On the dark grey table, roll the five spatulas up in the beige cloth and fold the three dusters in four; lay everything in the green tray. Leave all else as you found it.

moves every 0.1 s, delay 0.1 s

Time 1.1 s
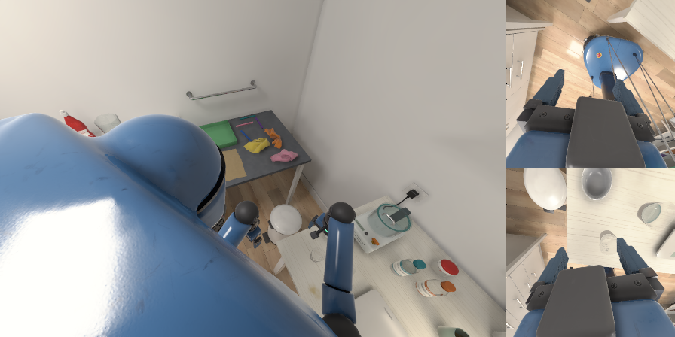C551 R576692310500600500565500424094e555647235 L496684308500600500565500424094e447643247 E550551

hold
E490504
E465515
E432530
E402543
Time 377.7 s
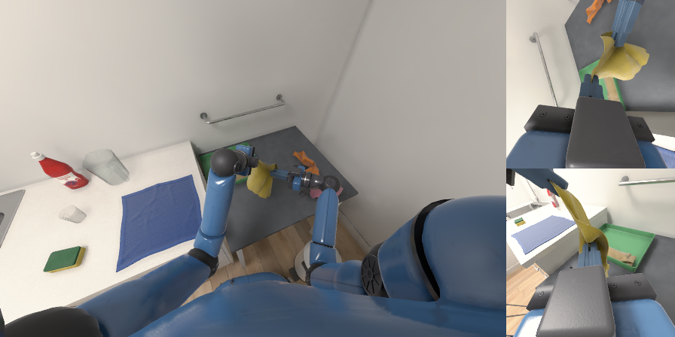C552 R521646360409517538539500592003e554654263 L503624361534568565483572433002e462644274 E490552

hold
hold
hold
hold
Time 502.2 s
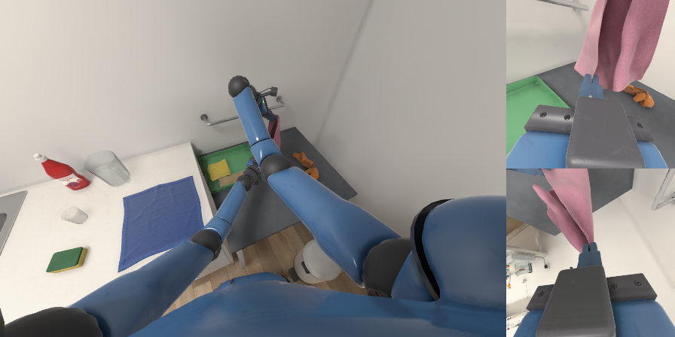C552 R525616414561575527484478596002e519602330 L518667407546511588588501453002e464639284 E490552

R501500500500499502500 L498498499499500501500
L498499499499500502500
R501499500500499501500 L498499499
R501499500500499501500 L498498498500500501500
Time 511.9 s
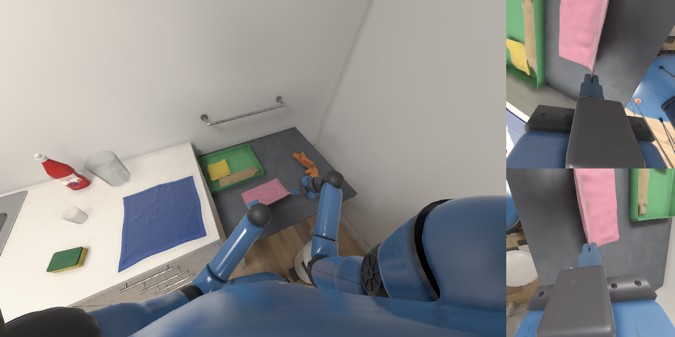C552 R550684359453584526459453578002e556653269 L503685334495590544543541420002e456653249 E490552

R493503521490502493500 L492505522491501496500
R493504520490502493500 L492504521492501496500
R492505519491501493500 L491506520492501496500
R492506519491500494500 L491508519491500495500
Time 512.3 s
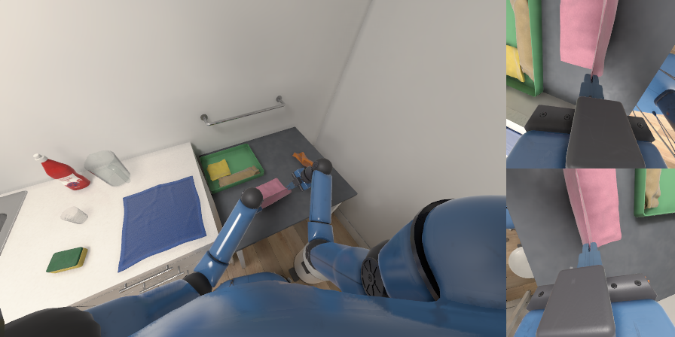C552 R547686366462591514457469585002e557650282 L500687342500595532543529415002e459651257 E490552

R491507519491500495500 L490508518491500495500
R491508519491500495500 L490509518491500495500
R492510518492500495500 L491511518492499496500
R492512517493500495500 L491512517492499496500
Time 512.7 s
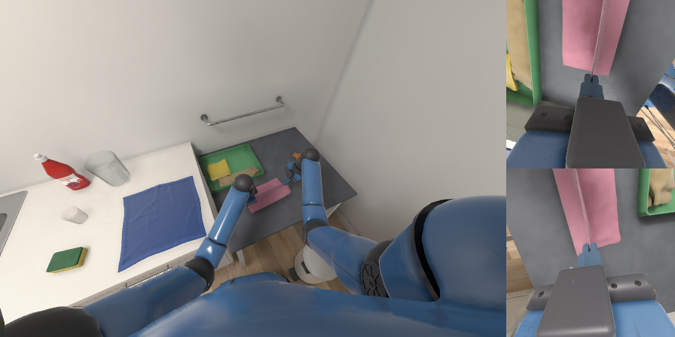C552 R543690375469595500455485588002e555645296 L496690351507598519544514411002e460648267 E490552

R492513516494501496500 L491514516493500496500
R493514515494500496500 L491515516494500496500
R493515515494500496500 L492515515494500497500
R493515515494500497500 L492516515494500497500
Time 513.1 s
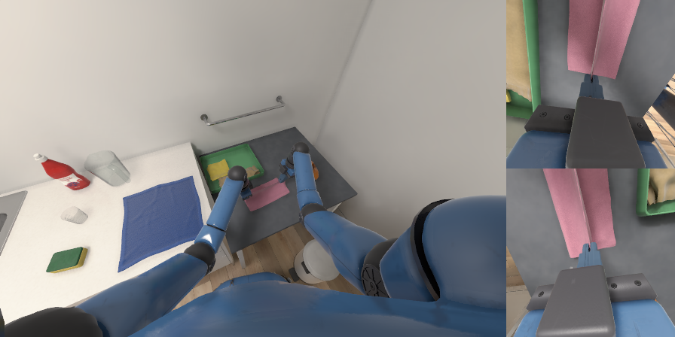C552 R540696382475596490455497589002e553637308 L492696358513599509545502411002e459644277 E490552

R494516515495500497500 L492518514495499497500
R495517513496500497500 L493519513496499498500
R495515510 L494516510497500498500
R497510506499500499500 L496510506498500499500
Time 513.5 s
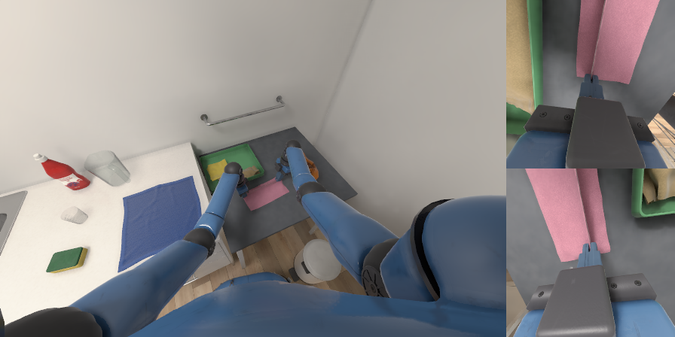C552 R537703388479596482455507589002e551624322 L489704364516599501545493411002e459638286 E490552

R499504502499500499500 L498505503
hold
R501500499 L499500499
hold
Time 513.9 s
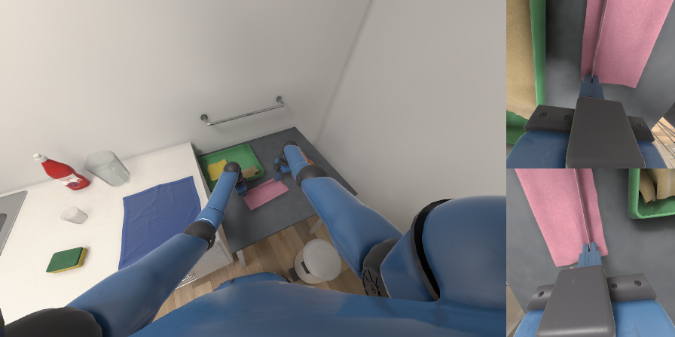C552 R536706390479596481455508589002e550615330 L488707366517599499545491411002e459636290 E490552

hold
hold
R501500500500500500514 L500500500499500500514
hold
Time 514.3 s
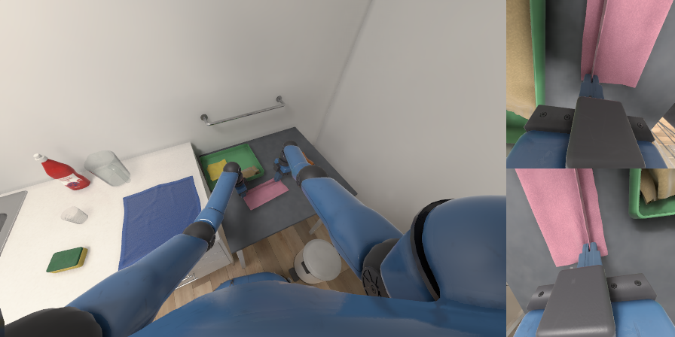C552 R536706390479596481455508589002e550615330 L488707366517598499545491411002e459636290 E490552

hold
hold
hold
R499499499
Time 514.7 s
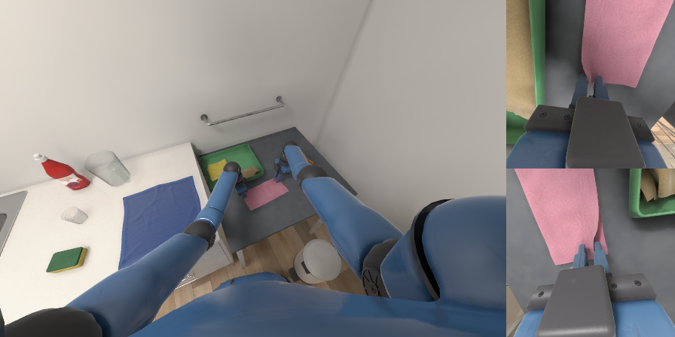C552 R536706390479596481455508589016e550615330 L488707366517598498545491411016e459635290 E490552

hold
hold
hold
hold
R498500504503501500500 L498499503503500501500
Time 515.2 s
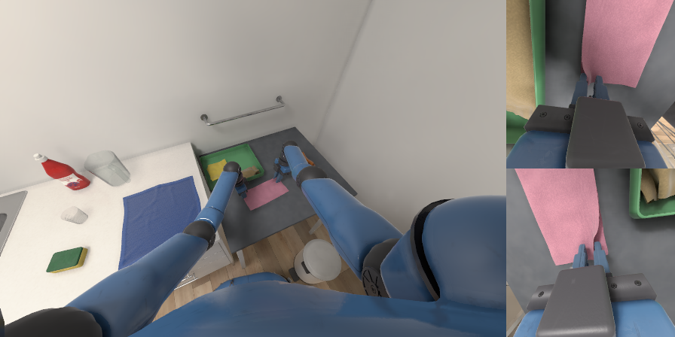C552 R536706390479596481455508589016e550615329 L488707366517598498545491411016e459635290 E490552

R496499508507501500500 L497498507506500502500
R495499510511500501500 L495498510508500503500
R494498512513500502500 L494497511510500504500
R495492508510500502500 L496492508508500504500
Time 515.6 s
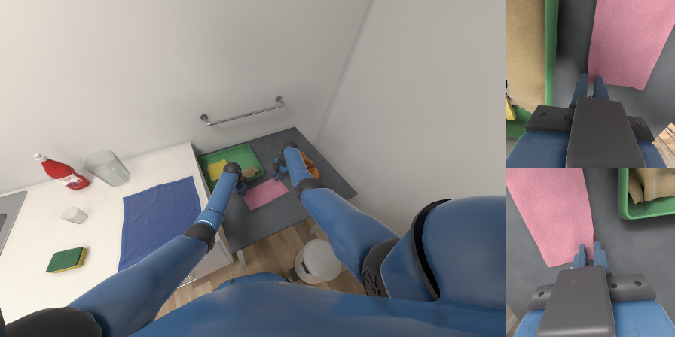C552 R534706394478597493456497590016e549623323 L486706369514599508545501411016e459637288 E490552

R498486504507500502500 L498486504506500503500
R499483501505500502500 L499483501505500502500
R500483500504500502500 L500484500504500502500
R500485500503500502500 L500486501503500502500
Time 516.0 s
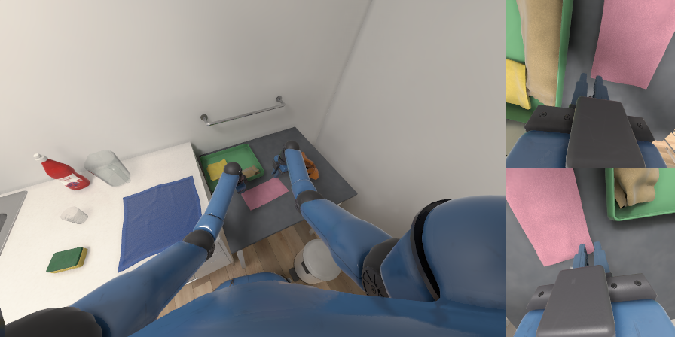C552 R533700396476597503456486589016e550631315 L485700371510598517545511411016e459640284 E490552

R500490500502500501500 L500490500502500501500
R500495501 L500495500
hold
R499500500
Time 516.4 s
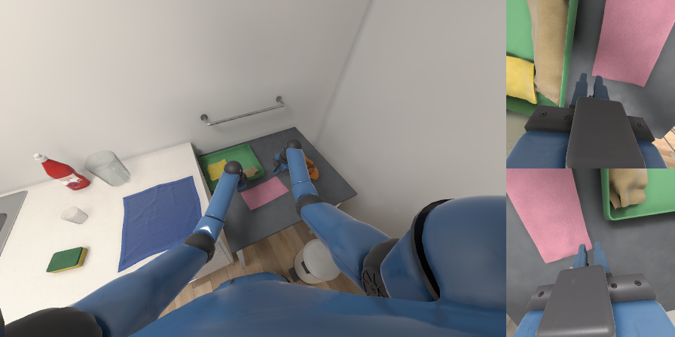C552 R533696396474597505456483588016e550633313 L485697371508598520545514412016e459641283 E490552

hold
R500499499500501500540 L500498500
R500499497500504500540 L499493500502498499500
R499499495499508500540 L499487500504496497500
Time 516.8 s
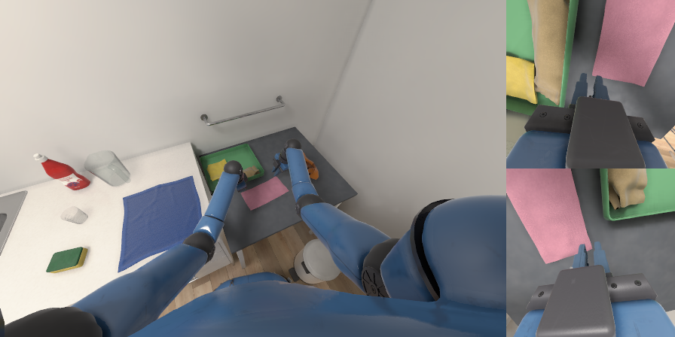C552 R533696396475597506457483589017e550633313 L485696371508598520545514412016e459640283 E490552

R498498493498512499540 L499481499505493496500
R498497491498515498540 L498475498506491495500
R498497490497517498534 L497472499507490494500
R498497490497518498500 L498472499508490494500
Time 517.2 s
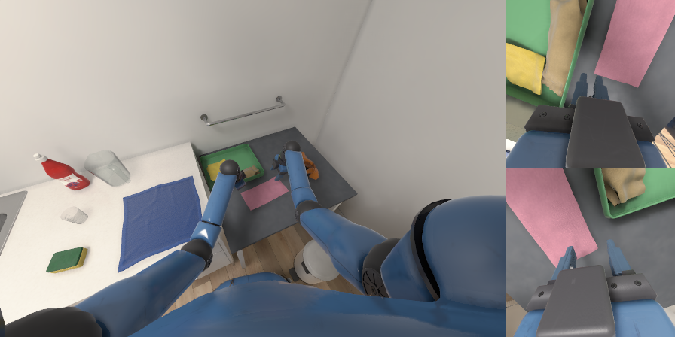C552 R532695392478597508475487596067e549637309 L484687371512595530556518419016e457643278 E490552

R498497490497517498500 L498472499508491494500
R498498490497517498500 L498473500507491494500
R498497490497517499500 L498473500507490494500
R498498490497517499500 L497472500508490494500
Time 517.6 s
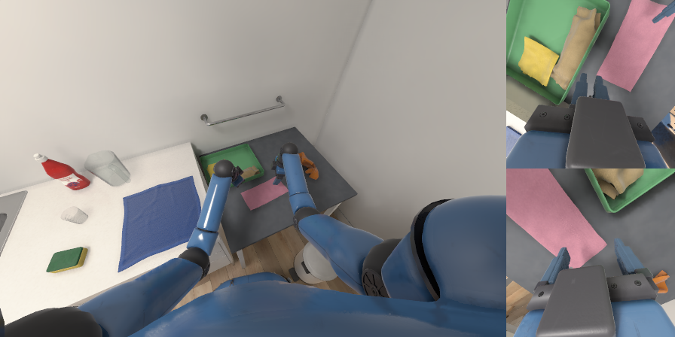C552 R531694388483598509502491600086e548640304 L483675371515589542569521431016e455646273 E490552

R496500491497517498500 L492476498507492494500
R493502491497517498500 L487479497506492495500
R491503490497517498500 L485481496506492496500
R491504490497517498500 L484481496506493496500
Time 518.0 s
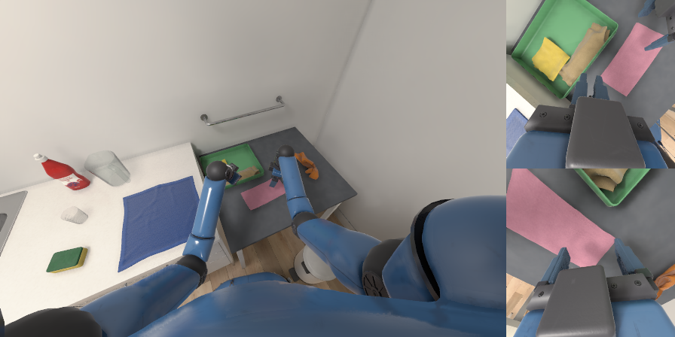C552 R529694384487599508528495596086e546642300 L479664370516583554579522443016e453648268 E490552

R492504491497517498500 L484482497506493495500
R492503490497518498500 L485482497506493495500
R492503490498518498500 L485481496505493496500
R491504490498517499500 L484481496505492496500
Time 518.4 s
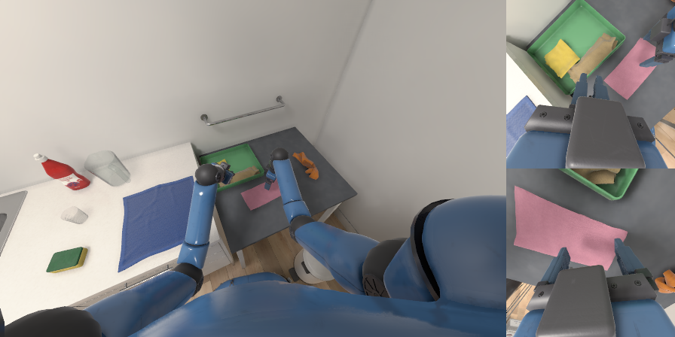C552 R525696380493600507553498585086e544643298 L472656368515576563586520454016e451650263 E490552

R492504490497517499500 L484481496506492495500
R492503490497517498500 L484481496506493495500
R491503490497517498500 L484481496506493496500
R491504490497517499500 L484482496506492496500
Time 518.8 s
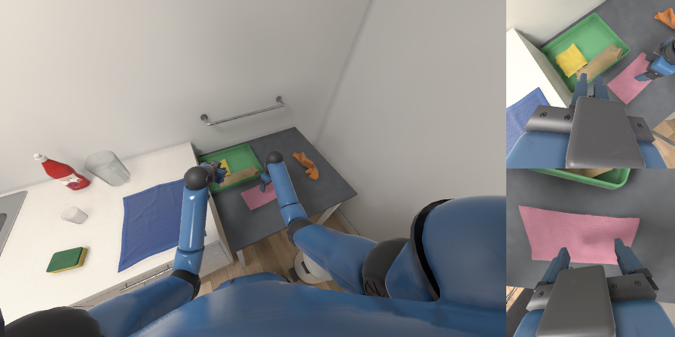C552 R522698375497600504573499568086e542644295 L465648367513570571592517466016e449651260 E490552

R492504490497517499500 L484482496506492495500
R493504491497515498500 L483480496506492495500
R495507495498509499500 L479479494507491494500
R498510499 L475478492509489493500
